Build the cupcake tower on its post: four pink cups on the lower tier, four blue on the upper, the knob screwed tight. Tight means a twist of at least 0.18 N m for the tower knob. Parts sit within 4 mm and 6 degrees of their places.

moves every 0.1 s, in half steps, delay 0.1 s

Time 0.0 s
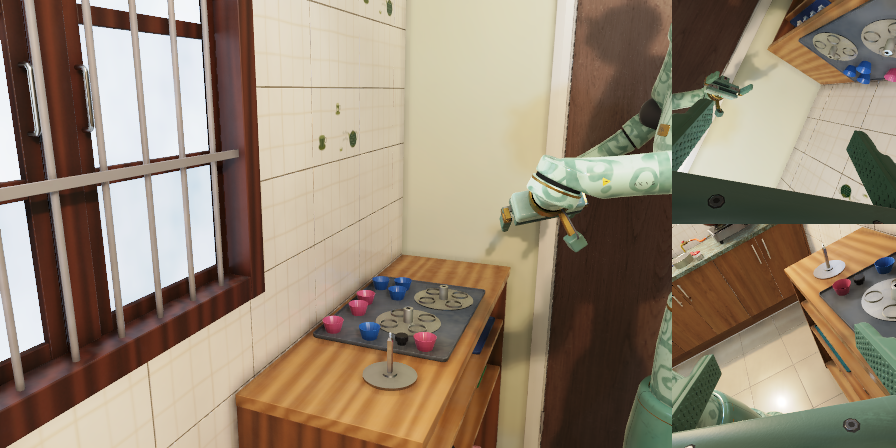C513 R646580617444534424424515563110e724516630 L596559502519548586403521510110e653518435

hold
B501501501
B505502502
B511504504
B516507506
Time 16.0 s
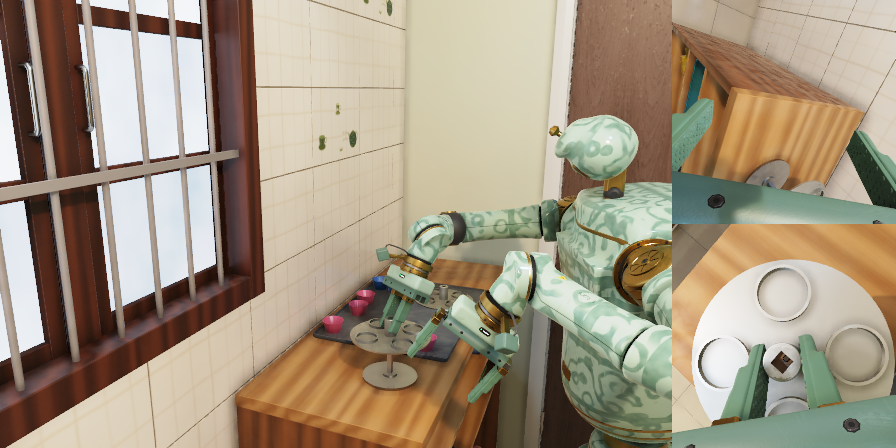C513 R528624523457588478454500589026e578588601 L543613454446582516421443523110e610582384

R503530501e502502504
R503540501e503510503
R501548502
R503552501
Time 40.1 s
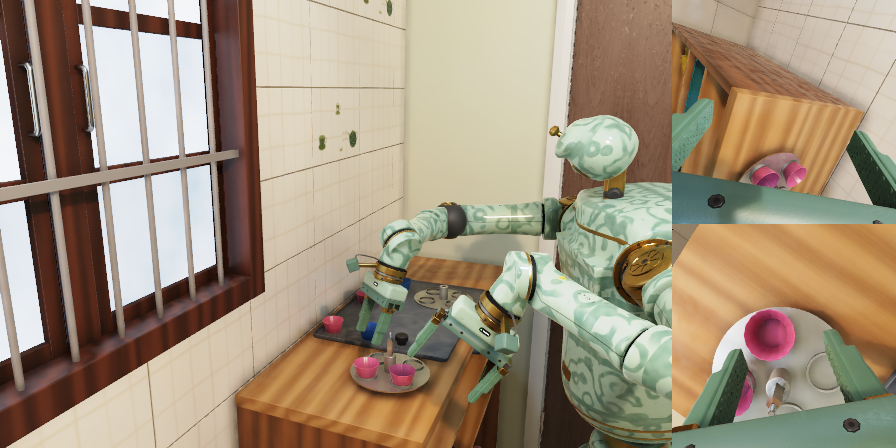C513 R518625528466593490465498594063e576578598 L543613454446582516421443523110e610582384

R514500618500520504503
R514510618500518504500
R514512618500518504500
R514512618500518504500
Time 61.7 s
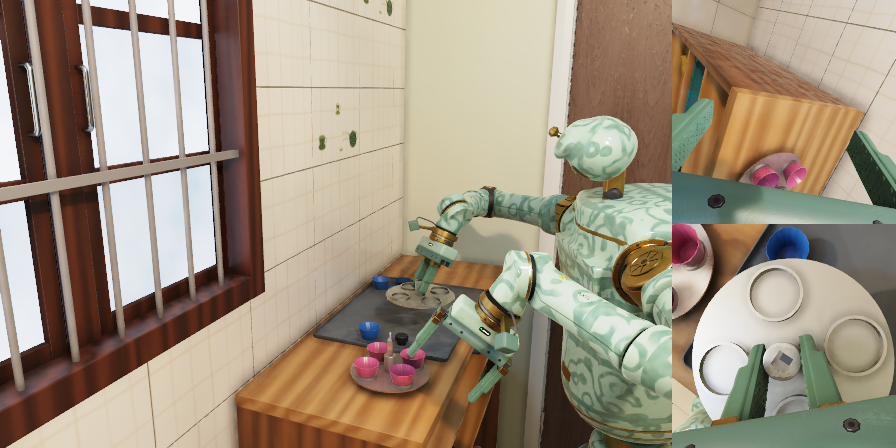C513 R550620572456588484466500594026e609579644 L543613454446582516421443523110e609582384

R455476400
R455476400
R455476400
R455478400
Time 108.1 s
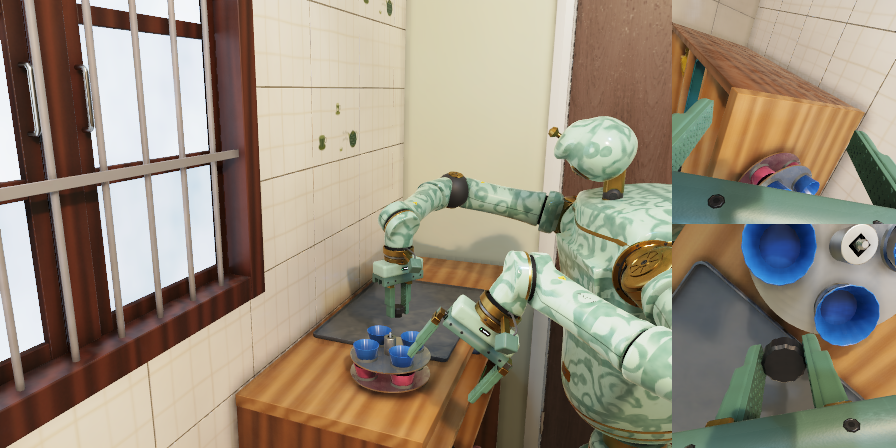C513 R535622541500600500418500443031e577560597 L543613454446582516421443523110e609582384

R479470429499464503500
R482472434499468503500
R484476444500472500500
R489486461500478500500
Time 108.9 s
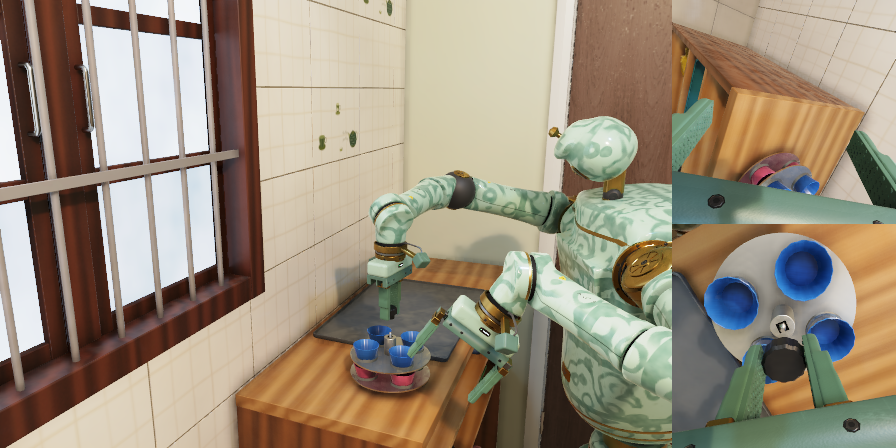C513 R529615523500600500441500419031e575558579 L543613454446582516421443523110e609582384

hold
R504514498
R506528498
R506532498
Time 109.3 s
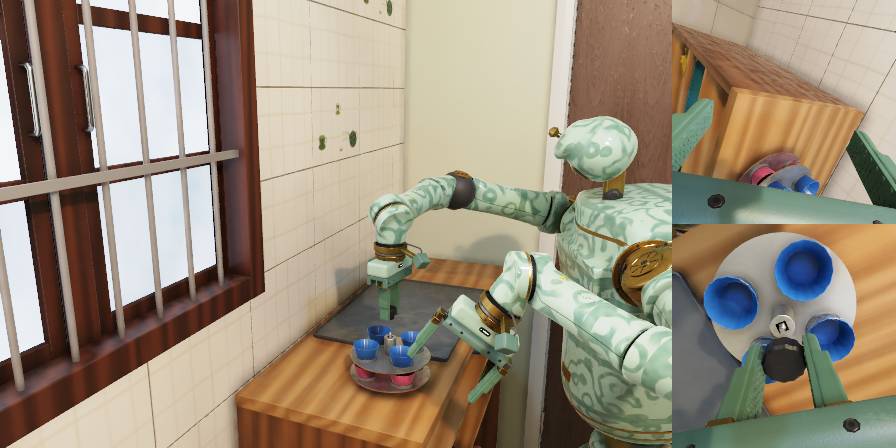C513 R530618523500600500442500419031e575559579 L543613454446582516421443523110e609582384

R504528498
R503520501
R503514501
R502510499
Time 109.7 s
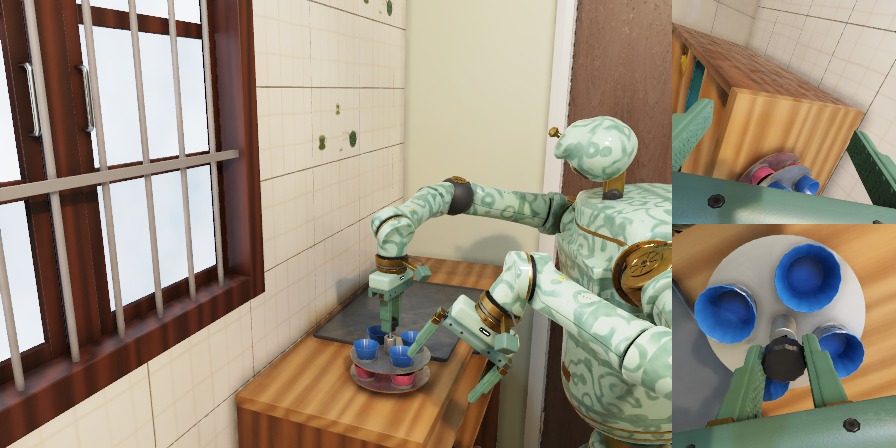C513 R530623523500600500441500419031e574562579 L543613454446582516421443523110e609582384

R502508499
R500508500
R501510502
hold
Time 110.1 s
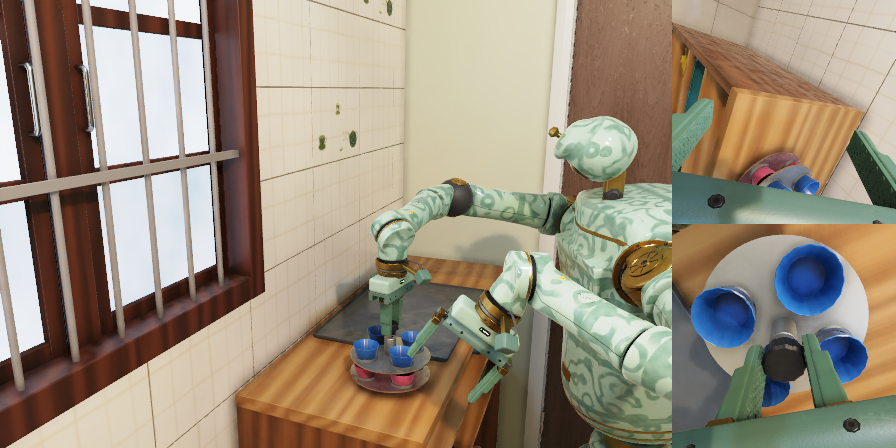C513 R530624523500600500441500419031e574563579 L543613454446582516421443523110e609582384

R502508499
hold
hold
R502508499500512500500
R502508499500530500500
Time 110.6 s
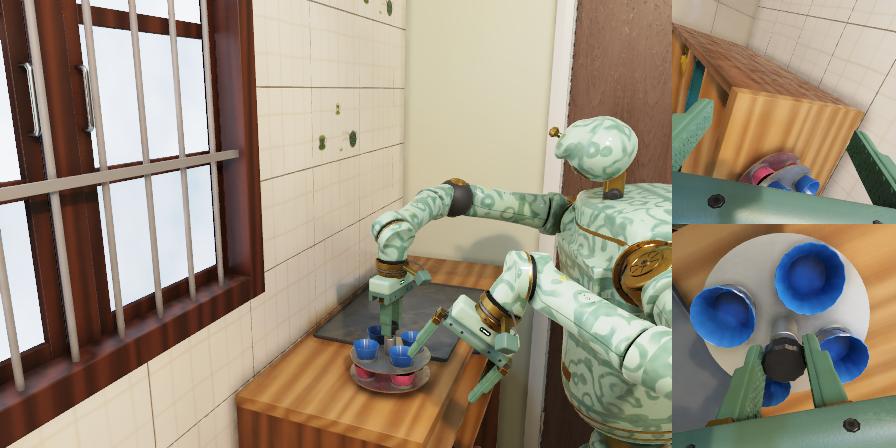C513 R530624523499600500441500420031e574563580 L543613454446582516421443523110e609582384

R502508499498564501500
R502502499498592501500
R502498499498608501500e497516503
R502500499498610501500
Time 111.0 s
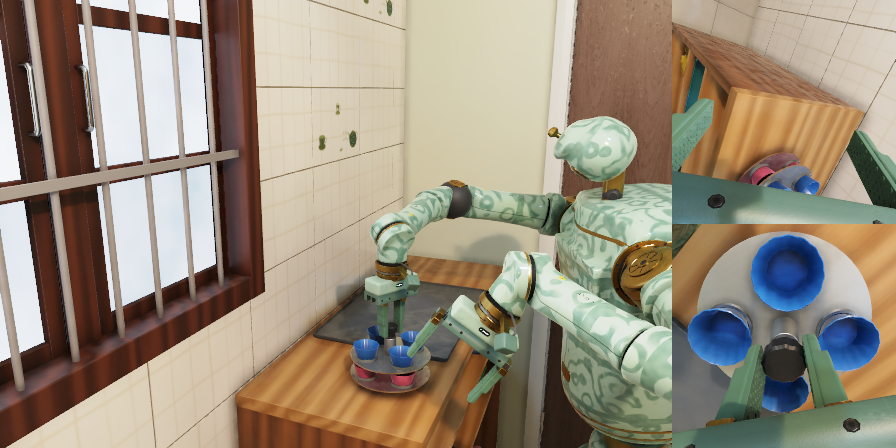C513 R530625523500600500409500459031e574565580 L543613454446582516421443523110e609582384

R504500498498612501500
R504500498499612503500
R504500498501610502500
R504500498501610502500
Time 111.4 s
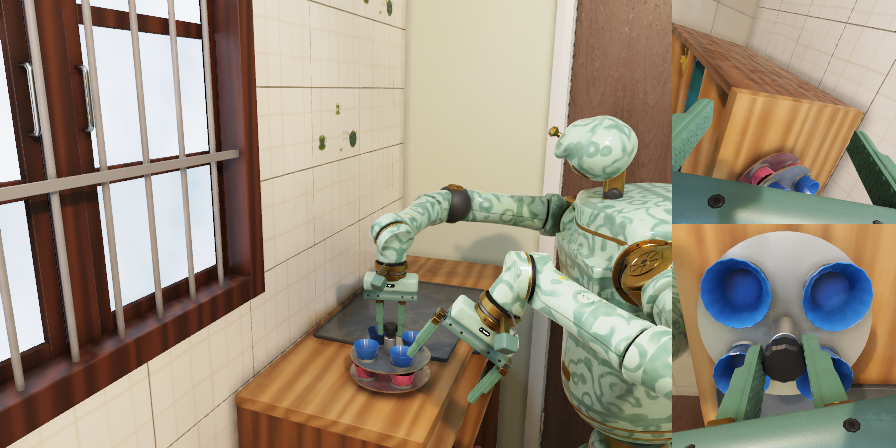C513 R530625523500600500407500537031e574567580 L543613454446582516421443523110e609582384

R504500498501612502500
R504500498501612502500e499520503
R504500498500610500500
R504500498500610500500
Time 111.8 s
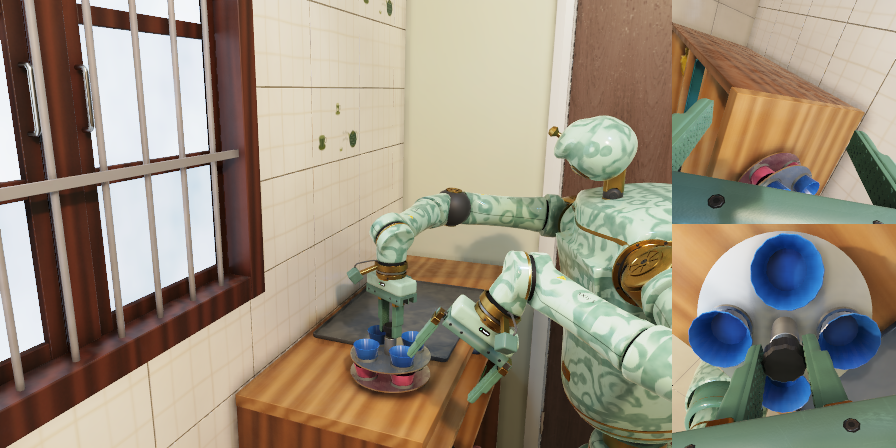C513 R530625523500600500462500593031e573571581 L543613454446582516421443523110e609582384

R504500498501612502500
R505500496501612502500
R505500496500610500500
R505500496500610500500
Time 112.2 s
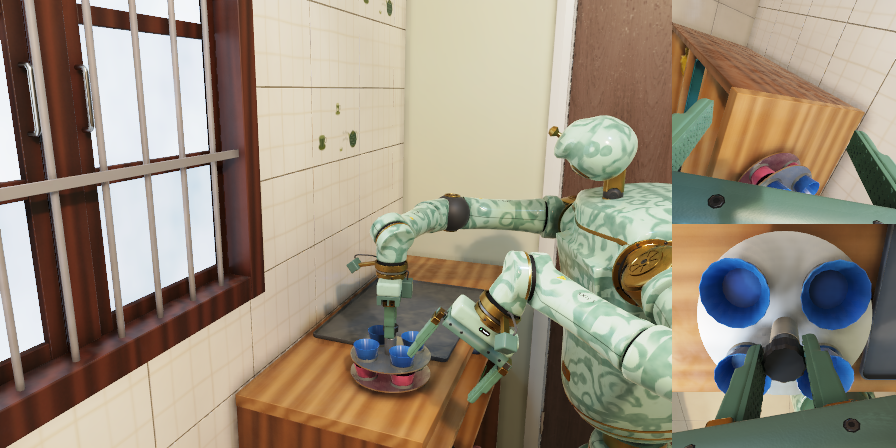C513 R530625523499600500549500587031e573573581 L543613454446582516421443523110e609582384

R505500496500610500500
R505500496500612500500
R504500494500612500500e500526496
R504500494500610500500
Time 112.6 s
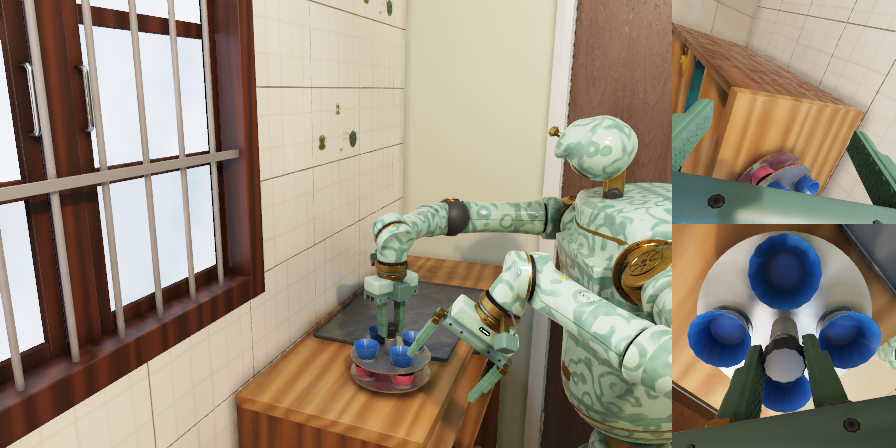C513 R530625523499600500594501534031e573577581 L543613454446582516421443523110e609582384

R502500495498610501500
R502500495498610501500
R502500495498610501500
R502500495498604501500
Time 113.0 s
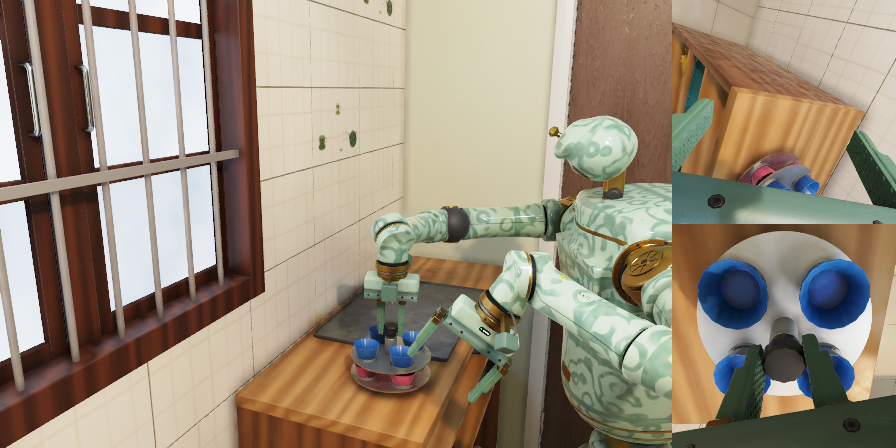C513 R530625523499600501590501457031e573581580 L543613454446582516421443523110e609582384

R502500495498568501500
hold
hold
hold
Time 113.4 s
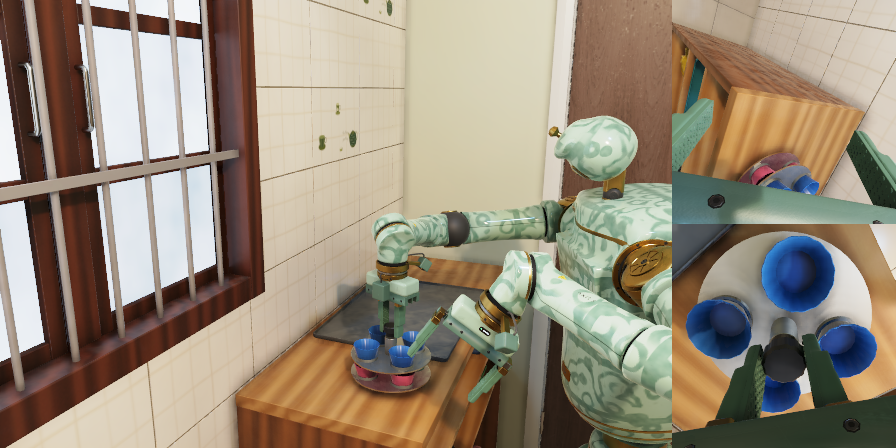C513 R530626523500600500566501425031e573583580 L543613454446582516421443523110e609582384

R502498499500500500500
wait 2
R501498497
R502498499500500500500
hold
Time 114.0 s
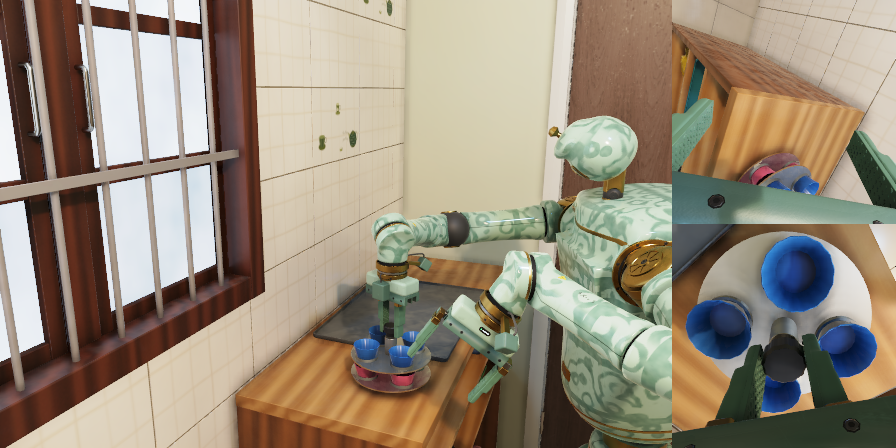C513 R530626524500600500566500425031e573583581 L543613454446582516421443523110e609582384

hold
hold
hold
R502498499500500500500
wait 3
R501500497500500500515
R500500496500492500500
R500500496500456500500
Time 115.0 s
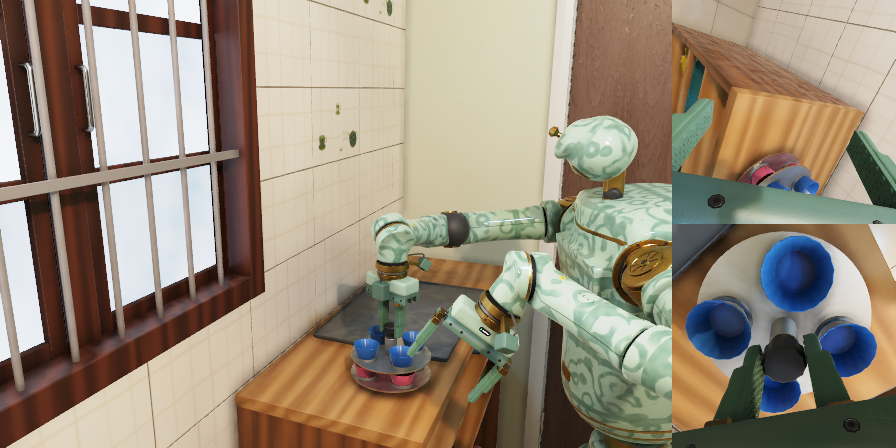C513 R530626523500600500567500426046e573583580 L543613454446582516421443523110e609582384

R499498498500418500500
R500498500500398500500
R501498502500394500500
R501500502500394500500
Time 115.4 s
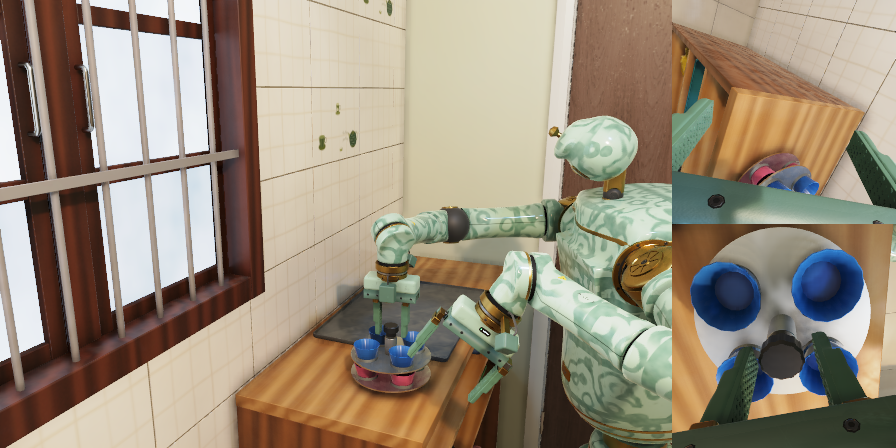C513 R530626523500600500599500484046e573579581 L543613454446582516421443523110e609582384

R500498500500394500500
R500498500500394500500
R500498500500394500500
R501500502500394500500
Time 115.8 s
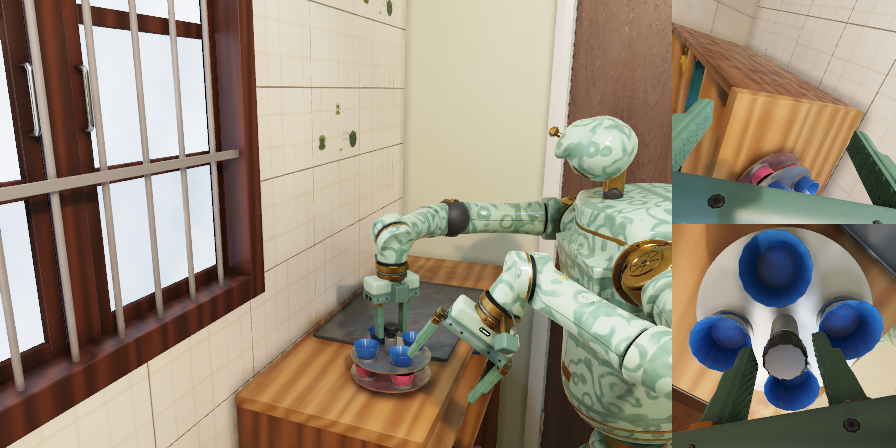C513 R530626523500600500576500565046e573575581 L543613454446582516421443523110e609582384

R501498502500394500500
R503498501500394500500e500490500
R502498499500394500500
R502500499500392500500
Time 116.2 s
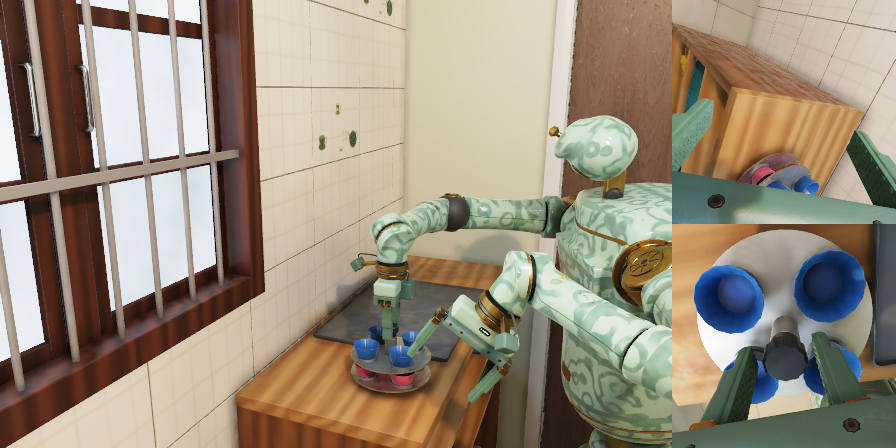C513 R530626523499600500519500598046e573572581 L543613454446582516421443523110e610582384

R500500500500394500500
R500498500500394500500
R500498500500394500500
R502498499500394500500
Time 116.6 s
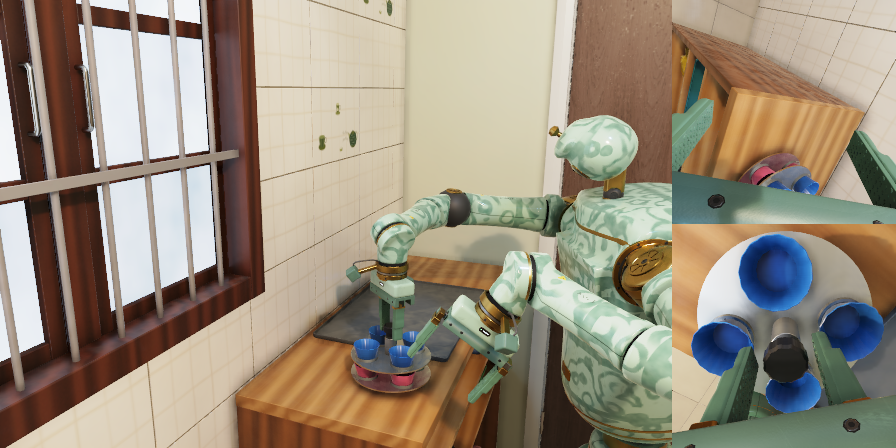C513 R530626523499600500444500583046e574569581 L543613454446582516421443523110e609582384

R503498501500394500500
R501498502500394500500
R501500502502394499500
R500498500501394497500e500496496
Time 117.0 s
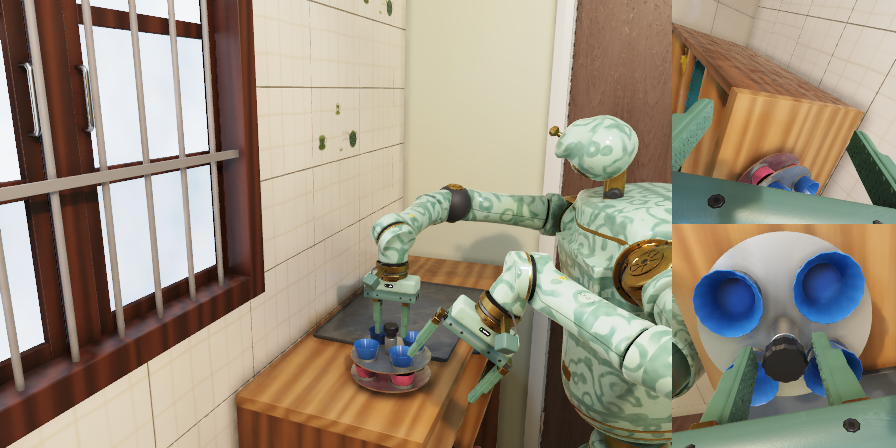C513 R530626523499600500402499520046e574566581 L543613454446582516421443523110e609582384

R500498500499394498500
R500500500500394500500
R501498502500392500500
R502498499500392500500
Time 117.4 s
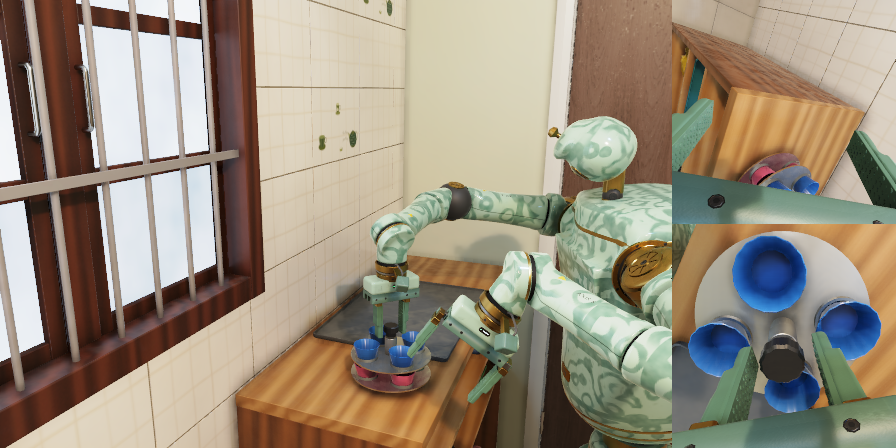C513 R530626523499600500416500446046e574564580 L543613454446582516421443523110e609582384

R502498499500394500500
R502500499500394500500
R501500502502402499500
R500498500500438500500
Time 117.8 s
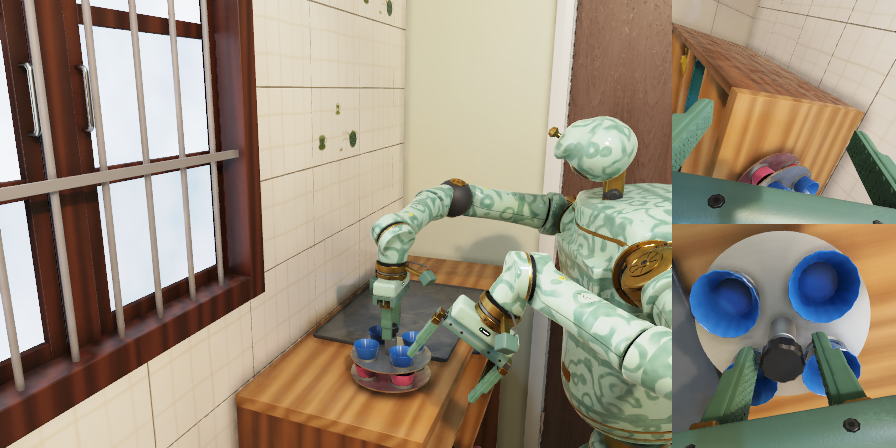C513 R530626523499600500476500403046e574563580 L543613454446582516421443523110e609582384

R500498500500476500482
hold
R503500501500508500500
R502500499500546500500
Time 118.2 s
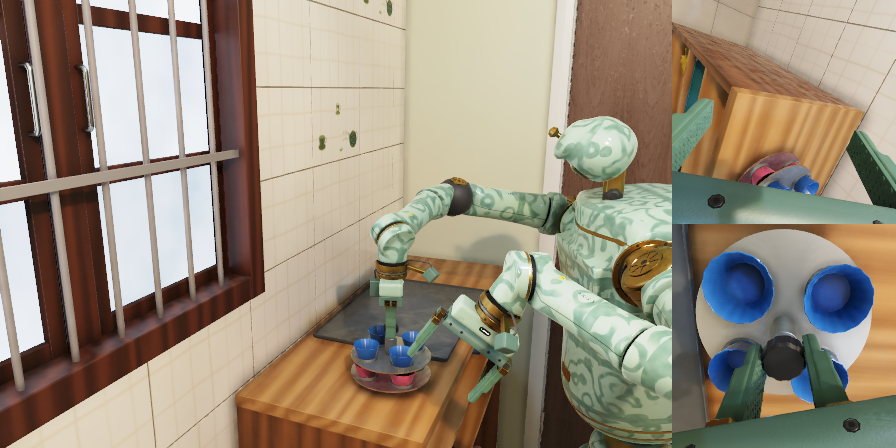C513 R530626523499600500485500401031e574562580 L543613454446582516421443523110e609582384

R502500499500586500500
R501500497500608500500
R501500497500612500500e498514501
R501500497500610500500
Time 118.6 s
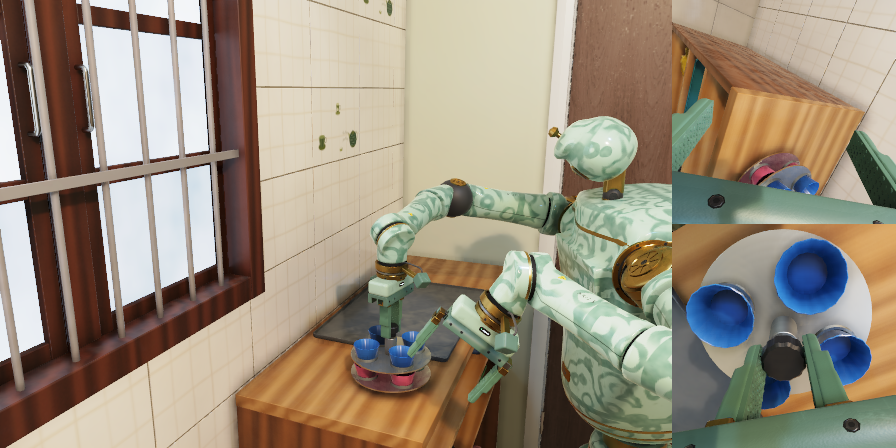C513 R530626523500600500419500442031e574564580 L543613454446582516421443523110e609582384

R501500497500610500500
R501500497498612501500
R501500497498612501500
R501500497500612500500
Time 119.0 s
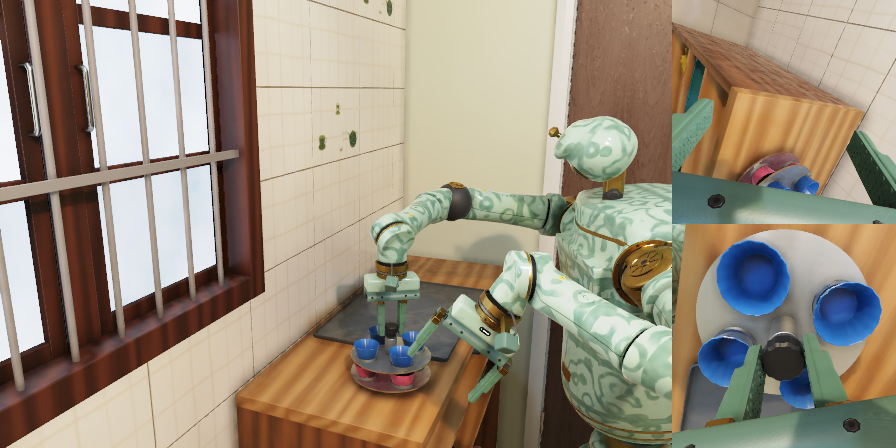C513 R530626523500600500400500509031e574566581 L543613454446582516421443523110e609582384

R501500497501612502500
R501500497501612502500e499518503
R501500497501610502500
R501500497499610503500
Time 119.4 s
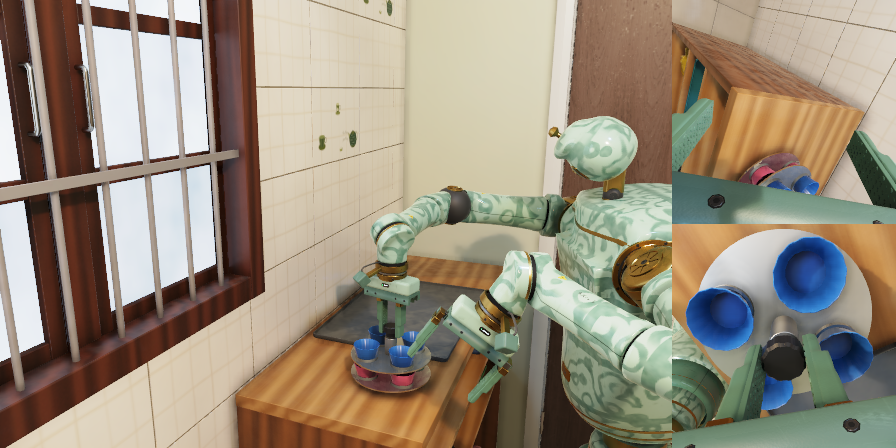C513 R530626523500600500437500578031e574569581 L543613454446582516421443523110e609582384

R500500496499612503500
R501500497501612502500
R501500497500612500500
R501500497500612500500
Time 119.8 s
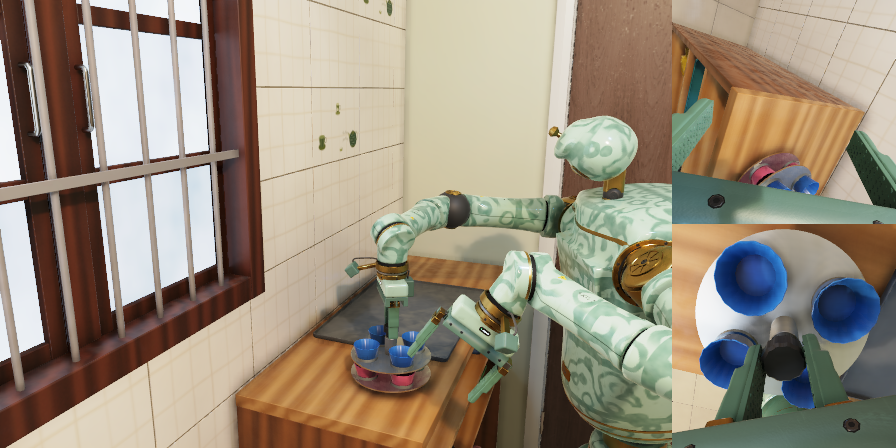C513 R530626523500600500523500597031e573571581 L543613454446582516421443523110e609582384

R501500497501610502500
R501500497501610502500e499522498
R501500497500612500500
R501500497498612501500
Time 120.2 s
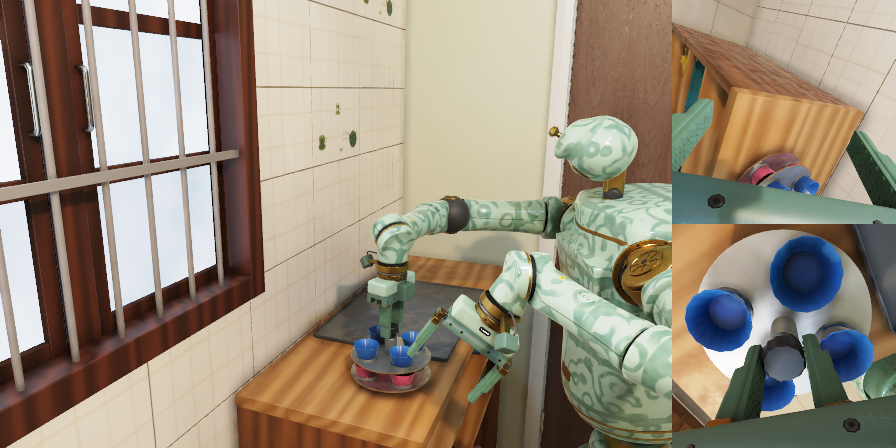C513 R530626523500600500580500559031e573575581 L543613454446582516421443523110e609582384

R501500497498612501500
R501500497498612501500
R501500497499612503500
R501500497501610502500
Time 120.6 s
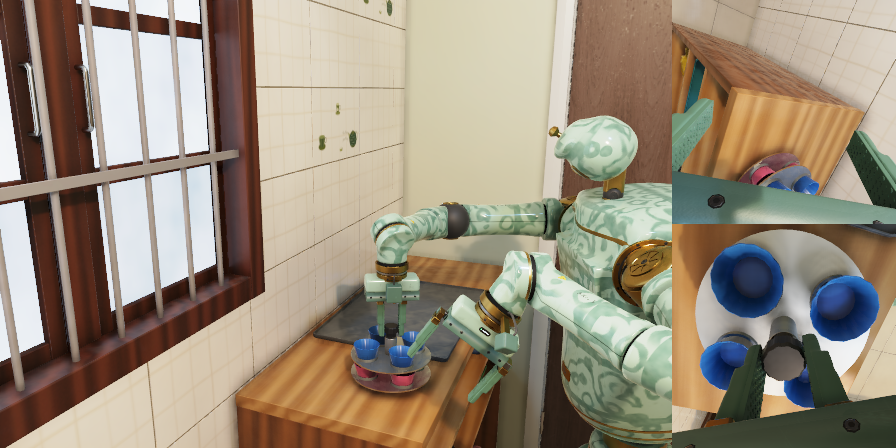C513 R530626523500600500598500482031e573578581 L543613454446582516421443523110e609582384

R501500497500610500500
R501500497498612501500e500528496
R501500497499604503500
R501500497499566503500
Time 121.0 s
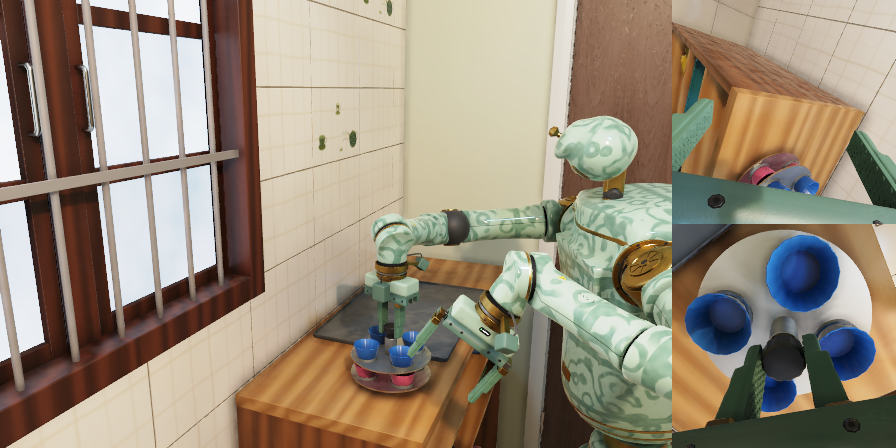C513 R530626523500600500557500418031e573583580 L543613454446582516421443523110e609582384

R503500497500526500500
hold
R503500497500500500500
R503500497500500500515
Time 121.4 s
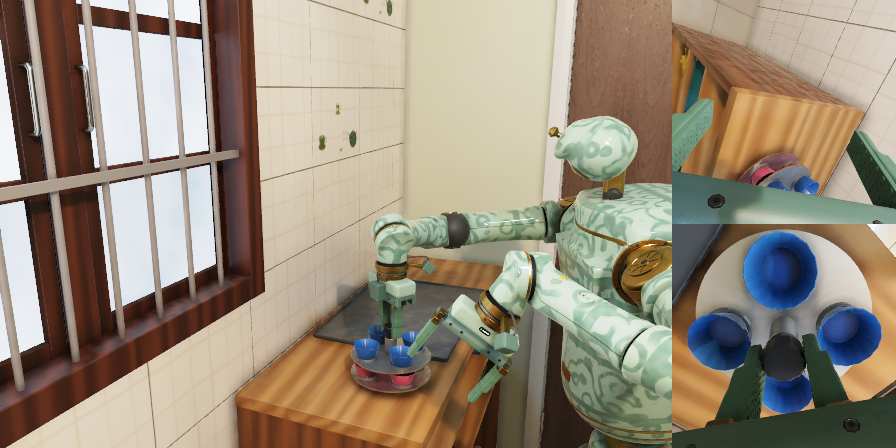C513 R530626523500600500547500412031e573583580 L543613454446582516421443523110e609582384

R504500498
R503500501500492500500
R502500504500454500500
R501498502500414500500
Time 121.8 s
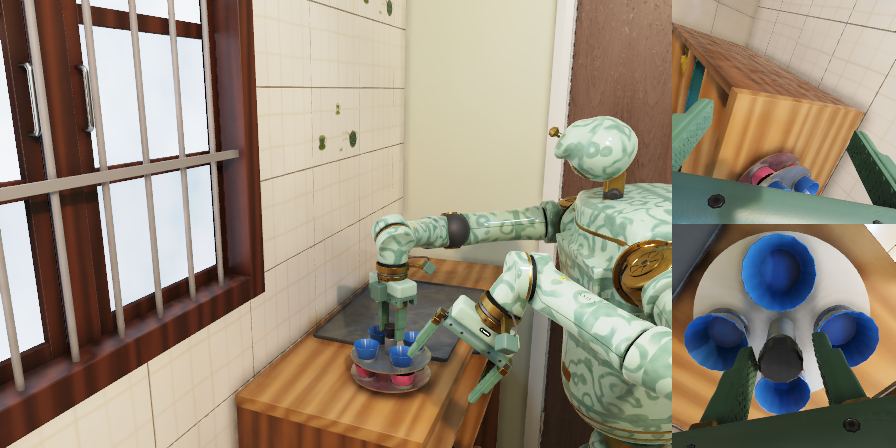C513 R530626523500600500558500419046e573583580 L543613454446582516421443523110e609582384

R500498500500394500500
R500498500500390500500
R501498502500390500500
R501498502500390500500
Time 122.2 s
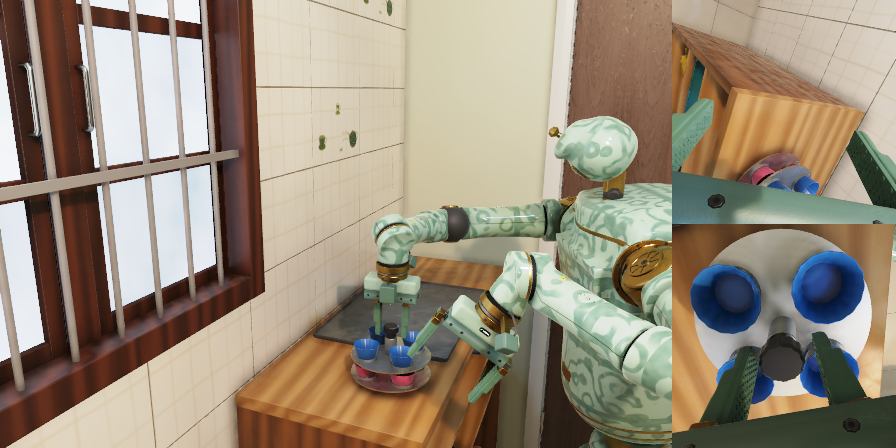C513 R530626523499600500599501484046e573578581 L543613454446582516421443523110e609582384

R503500501499390498500
R502498499500390500500
R500498500500390500500e500488500
R500498500500390500500
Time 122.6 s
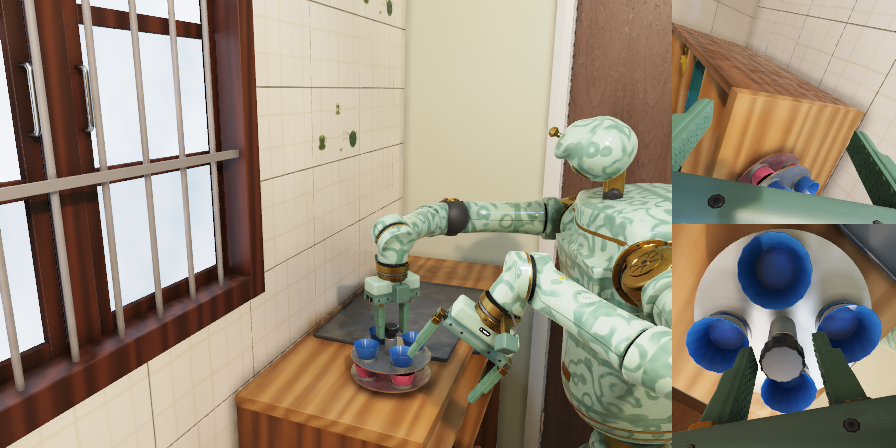C513 R530626523499600500580501560046e573575582 L543613454446582516421443523110e609582384

R500500500500390500500
R502500499500388500500
R503498501500388500500
R503498501500390500500
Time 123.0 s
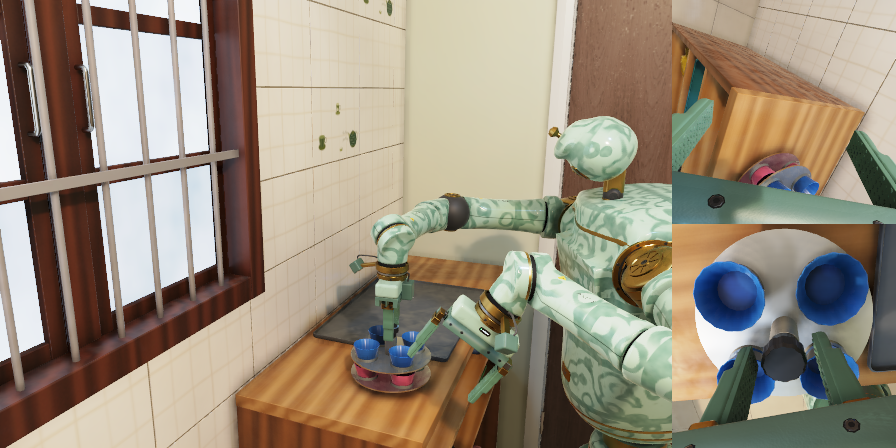C513 R530626523500600500512500599046e573571582 L543613454446582516421443523110e609582384

R500498500500390500500
R500498500500390500500
R500498500500390500500
R501500502500390500500
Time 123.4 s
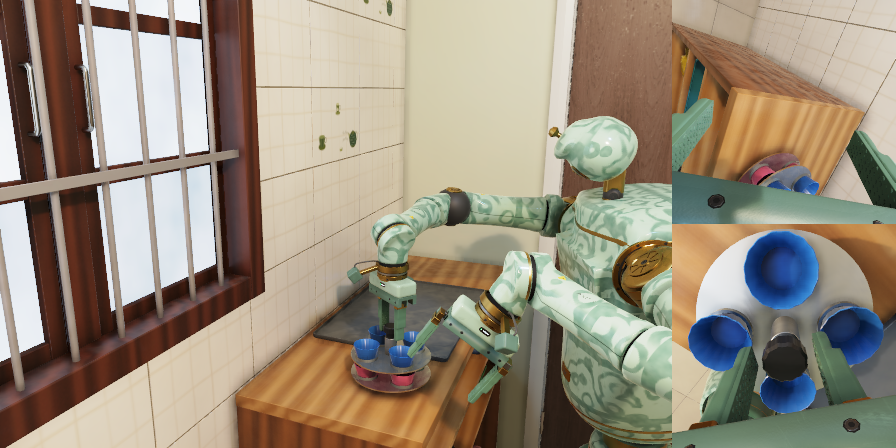C513 R530626523499600500437500578046e574568581 L543613454446582516421443523110e609582384

R503500501502390499500
R500498500500388500500e502492499
R500498500500388500500
R501500502499390498500
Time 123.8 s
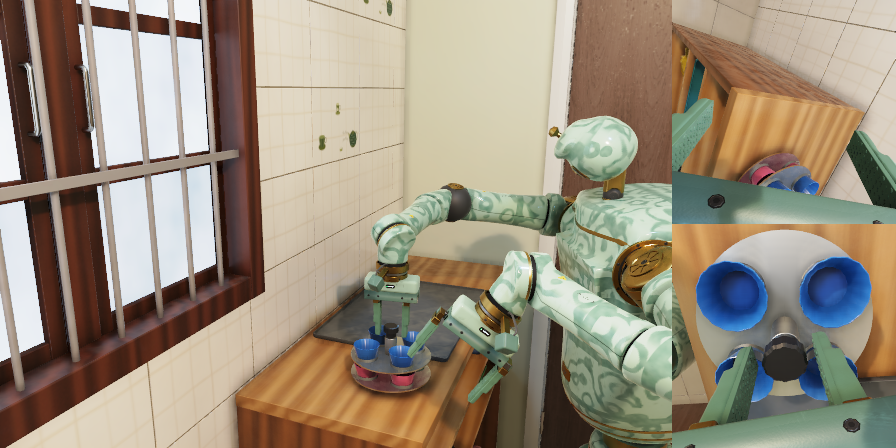C513 R530626523499600500400499498046e574566581 L543613454446582516421443523110e609582384

R502500499500390500500
R500498500500390500500
R500498500500390500500
R500498500502390499500
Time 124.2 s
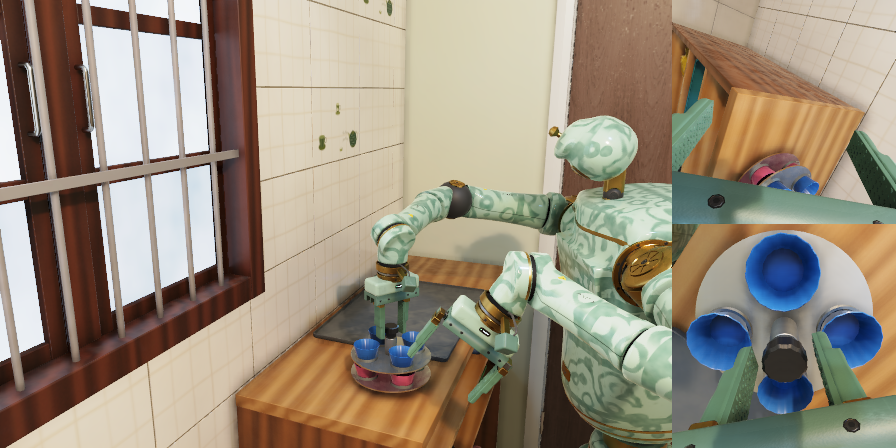C513 R530626523499600500425499434046e574563580 L543613454446582516421443523110e609582384

R503500501502390499500
R502498499500396500500
R501498502500434500500
R501498502500474500482
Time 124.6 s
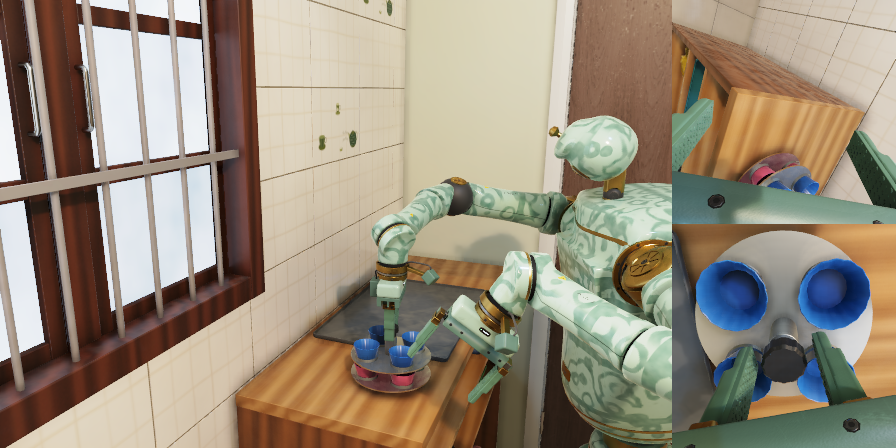C513 R530626523499600500483500401046e575562580 L543613454446582516421443523110e609582384

hold
R502498499500508500500
R503500501500548500500e499508503
R503500501500588500500
